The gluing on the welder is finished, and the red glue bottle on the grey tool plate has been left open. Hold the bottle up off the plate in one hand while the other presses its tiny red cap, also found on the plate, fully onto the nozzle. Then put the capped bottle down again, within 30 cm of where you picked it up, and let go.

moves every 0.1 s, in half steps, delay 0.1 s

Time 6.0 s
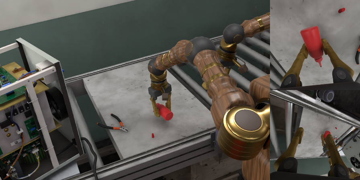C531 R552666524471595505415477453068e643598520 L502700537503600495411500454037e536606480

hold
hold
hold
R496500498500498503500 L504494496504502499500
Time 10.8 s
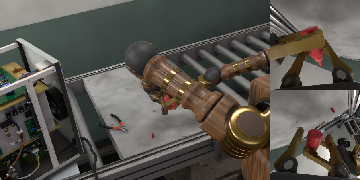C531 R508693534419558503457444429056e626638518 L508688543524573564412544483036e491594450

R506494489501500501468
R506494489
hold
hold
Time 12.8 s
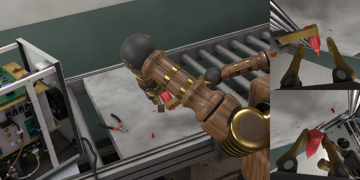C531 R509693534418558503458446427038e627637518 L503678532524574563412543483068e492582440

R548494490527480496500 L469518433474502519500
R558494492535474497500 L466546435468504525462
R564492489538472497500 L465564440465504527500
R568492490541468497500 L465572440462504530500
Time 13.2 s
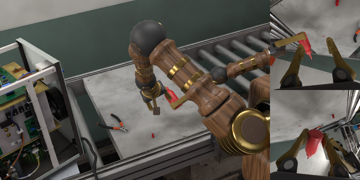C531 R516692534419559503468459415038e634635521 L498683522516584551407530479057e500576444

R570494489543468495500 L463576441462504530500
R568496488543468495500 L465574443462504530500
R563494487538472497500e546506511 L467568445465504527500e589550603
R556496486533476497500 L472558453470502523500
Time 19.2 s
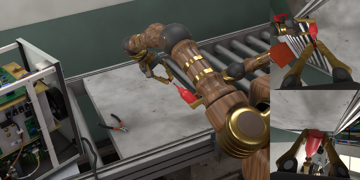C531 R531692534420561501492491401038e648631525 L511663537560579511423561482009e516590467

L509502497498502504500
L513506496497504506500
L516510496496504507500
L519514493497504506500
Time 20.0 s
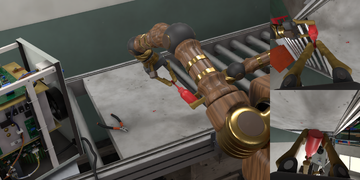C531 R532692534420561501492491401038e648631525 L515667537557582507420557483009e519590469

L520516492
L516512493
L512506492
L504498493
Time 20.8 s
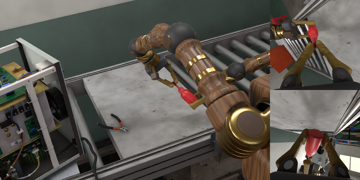C531 R531692534420561501492491401038e648631525 L515667537557582507420557483009e519590469

hold
hold
L500494494500500500521
hold
hold
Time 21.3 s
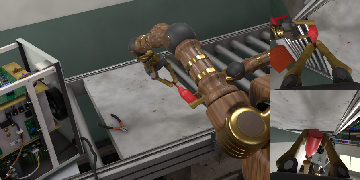C531 R531692534420560501492491401038e647631525 L515667538557582507420557483011e519590469

L503498494
hold
L499492496
L493484496
L487462495
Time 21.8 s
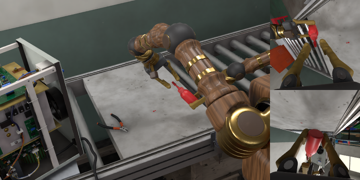C531 R531692534420561501492491401038e648631525 L515666538557582507420557483030e519591469

R506500489500502497500 L485440493
R509502489500504492500 L485418490
R513504488499506482500 L488408487
R516508488498510472500 L492414486
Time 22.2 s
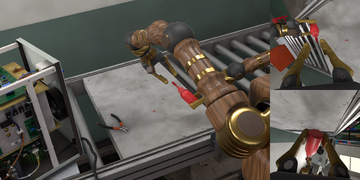C531 R532692534421562501491491401038e647631525 L512659538557582507420557483030e518589467

R522512488497512462500 L496432484
R526514489496514455500 L500456486
R529516489494514450500
R529514489493514449500
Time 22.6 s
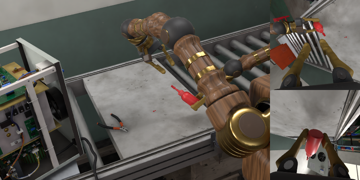C531 R534694533433574504484491402038e643625525 L511648537557582507420557483030e518584465

R530514491493514449500
R530514488493514449500
R530514488494514448500
R530514488494514448500
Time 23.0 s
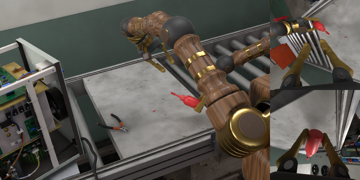C531 R538697532456590505475493404038e635620522 L511647536557582507420557483030e518584464

R529514489494514450500
R527520491496512455500
R524530491495510460500
R519542491497508470500
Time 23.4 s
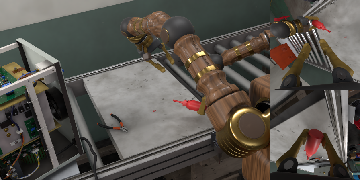C531 R543699531482598504466497406038e625619518 L511647536557582507420557483030e518584464

R514548492498506480500
R510546493
R507538496
R503526497
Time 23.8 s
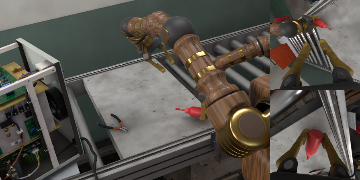C531 R545707530496600502463500407038e618624515 L511647536557582507420557483030e518584464

hold
hold
hold
R504498496
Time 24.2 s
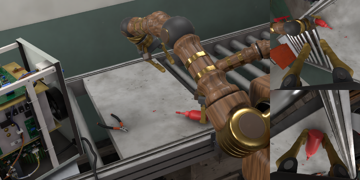C531 R545710531496600502462500407038e618626515 L511647536557582507420557483030e518584464

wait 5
R503498497
hold
hold
R503498497
hold
hold
R503498497501500499530
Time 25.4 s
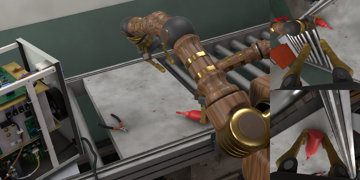C531 R545710531496600502462500407038e618626515 L511647536557582507420557483030e518584464

hold
hold
R503498494500500500500
hold
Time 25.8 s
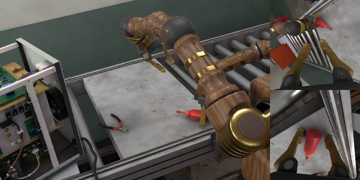C531 R545710531496600502462501407068e617626515 L511647536557582507420557483030e518584464

hold
R503492497
R503482497
R504460496
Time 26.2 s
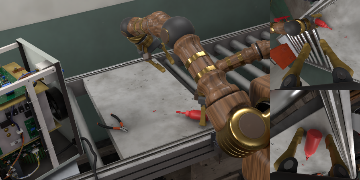C531 R545710531496600502462501407068e618626515 L511647536557582507420557483030e518584464

R504434496
R506410494
R506394494
R506396494
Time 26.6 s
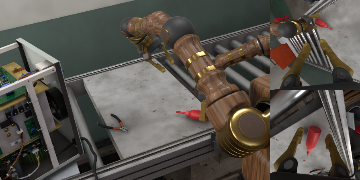C531 R545703531496600502462501407068e619621515 L511647536557582507420557483030e518584464

R504412496
R504438496
hold
hold
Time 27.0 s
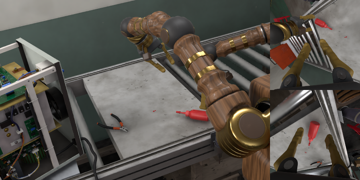C531 R546688530496600502462501407068e622613516 L511647536557582507420557483030e518584464

hold
hold
R502498496
hold
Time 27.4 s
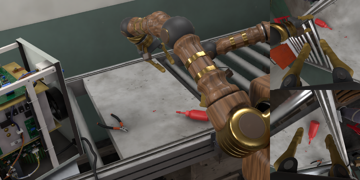C531 R546687530496600502462501407068e622612516 L511647536557582507420557483030e518584464

hold
hold
hold
hold
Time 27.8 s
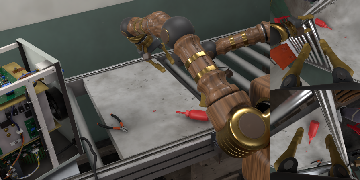C531 R545687530496600502462501407068e622612516 L511647536557582507420557483030e518584464

hold
hold
hold
hold
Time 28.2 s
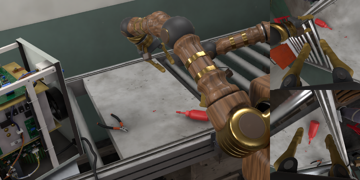C531 R545687530496600502462501407068e622612516 L511647536557582507420557483030e518584464

done
